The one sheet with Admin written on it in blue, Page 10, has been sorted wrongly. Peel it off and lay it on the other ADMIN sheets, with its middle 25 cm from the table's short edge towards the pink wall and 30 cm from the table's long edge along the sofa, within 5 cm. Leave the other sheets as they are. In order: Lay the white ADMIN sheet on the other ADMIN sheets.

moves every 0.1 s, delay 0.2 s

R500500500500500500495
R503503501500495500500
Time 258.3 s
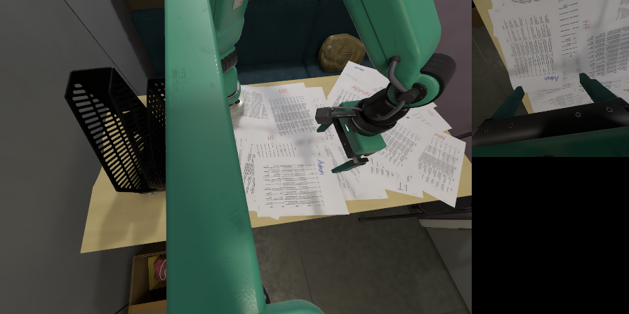C568 R563599297500600500488500599110

R507508503500488500486
R514517505500476500500
R520524507500466500491
R524530509500458500500
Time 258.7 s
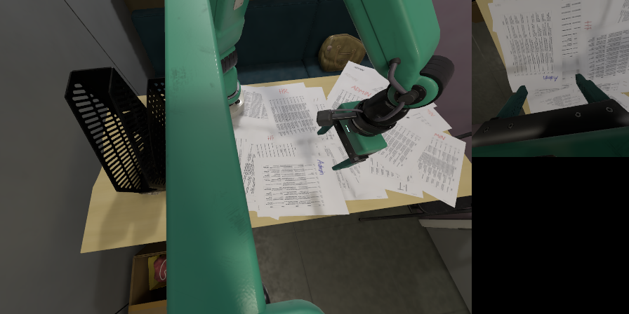C568 R565602297500600500476500597096

R524534509500455500490
R522536509500453500500
R520537508500453500491
R518538507500453500500
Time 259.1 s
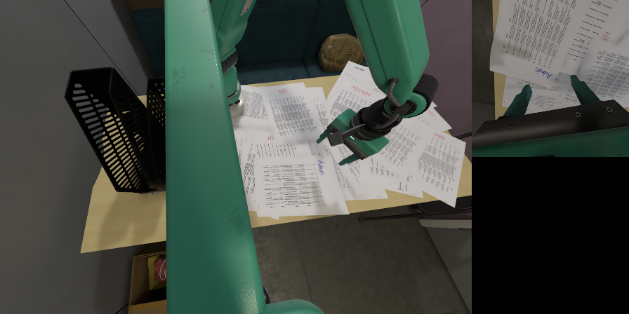C568 R573613300500600500431500573077

R516540506500453499492
R513539504500455499500
R509537503500458499500
R505532502500469500500
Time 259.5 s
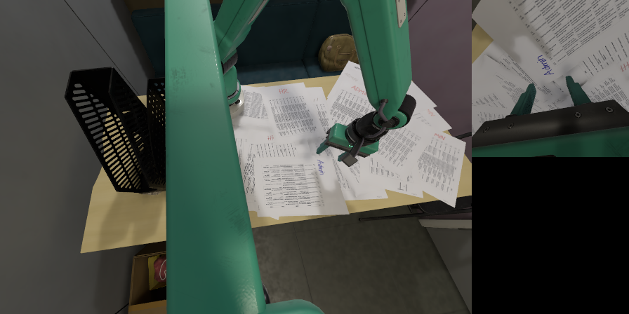C568 R579626302500600500403500525060

R503526502500482500500
R501517501
hold
hold
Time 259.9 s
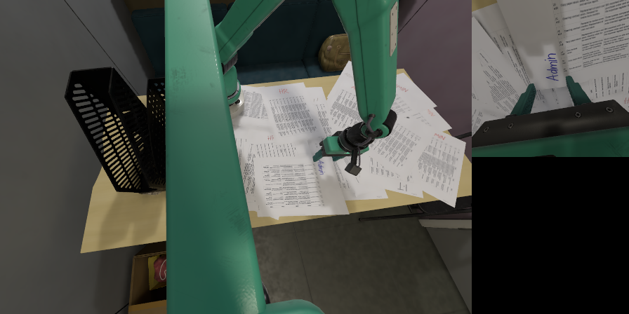C568 R580636303500600500400500498060

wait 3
R500501499
R499504499
R499506498500501500500
R499507498
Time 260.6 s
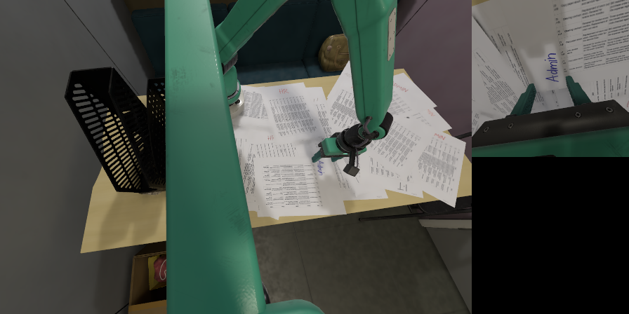C568 R580636303500600500400500498060

R499507498
R499507499
R500507500
R500507500
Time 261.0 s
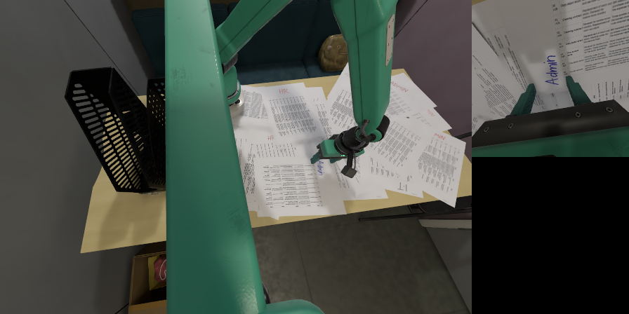C568 R580639302500600500400500499060

R500507500
R500500500
hold
hold
hold
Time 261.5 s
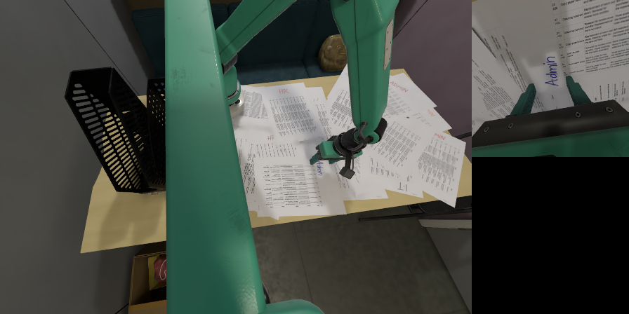C568 R580640302500600500400500499060

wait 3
R500502500
R500504501499500499500
R500505501
R500506501500500499490
R500506501500500500490
R500505501500500500490
R500505500500500499490
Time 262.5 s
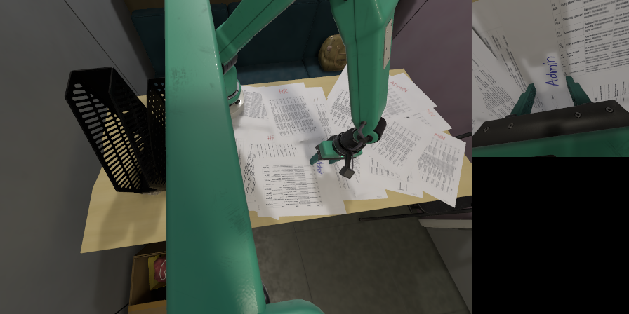C568 R580640302500600500400500499055

R500505500500500499490
R500505501500500499490
R500505501500500500490
R499505501500500500490
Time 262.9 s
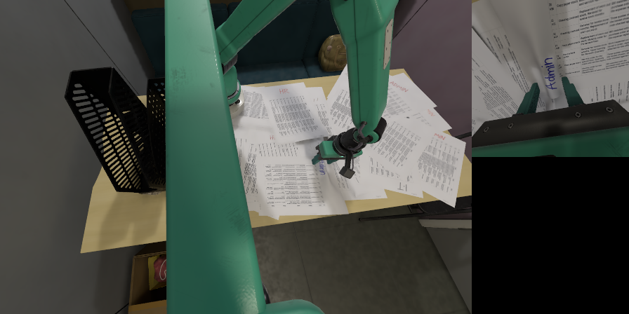C568 R580640302501600500400501499042

R499505501500500500490
R498505501500500500490
R498506501500500501490
R498506501501501501490
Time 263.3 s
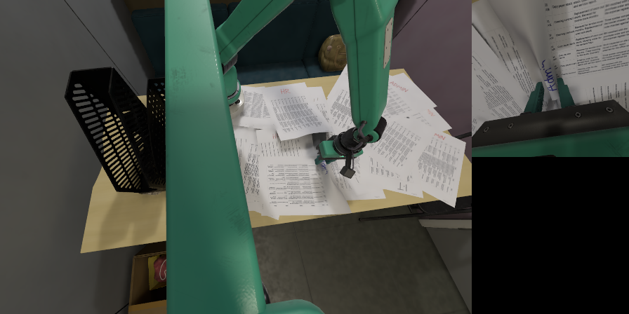C568 R580640302501600499400501498024

R498506501
R498505502
hold
hold
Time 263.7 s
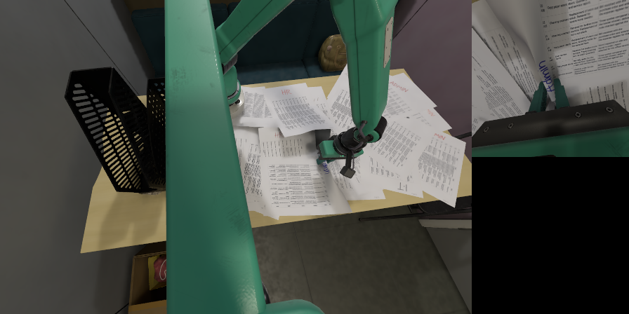C568 R580639302501600499400501499016

hold
hold
hold
hold
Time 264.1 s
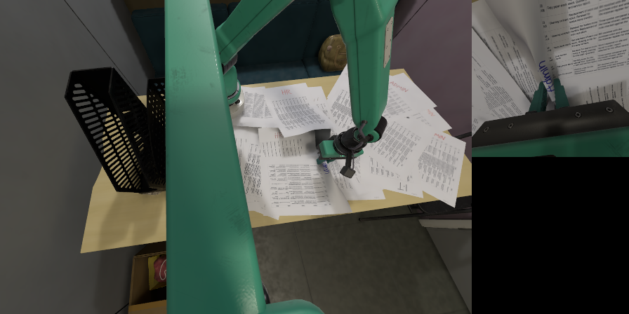C568 R580639302501600499400501499016

hold
R497506502
R496507502501499502540
R496507502502499502540
R497505502501500502538
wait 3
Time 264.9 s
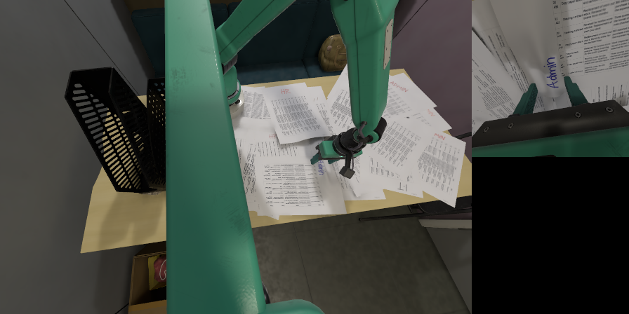C568 R580640302500600500400500499060

hold
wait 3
R498499501500500500500
R498493500
R499484497
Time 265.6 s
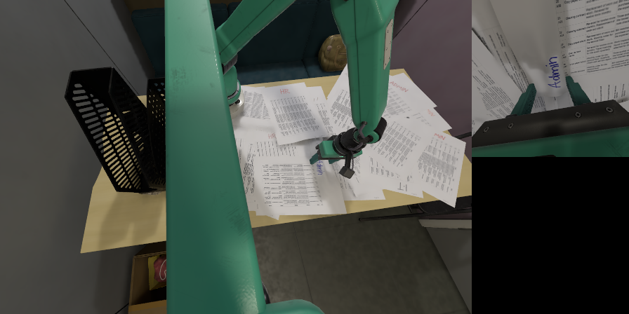C568 R579640303500600500400500499060

R500477490
R500477475
R500481458
R500488443500501500500
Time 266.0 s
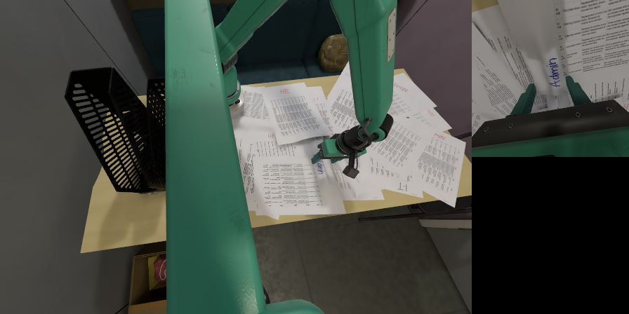C568 R579634299500600500400500499060

R500494434
R499499431
R499502432
R499505441
